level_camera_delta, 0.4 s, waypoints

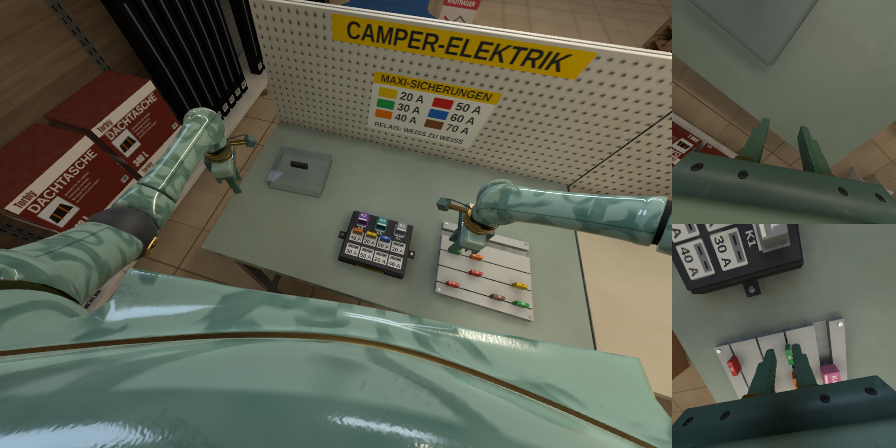R 322 608 265, -1 100 0, 30 0 95, 23. L -300 589 457, 0 100 0, 21 0 -98, 40. Base. Camera 686, 0 88 47, 100 0 0

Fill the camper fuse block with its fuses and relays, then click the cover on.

R522514496500499500500 L500501501500499500500 B500500500
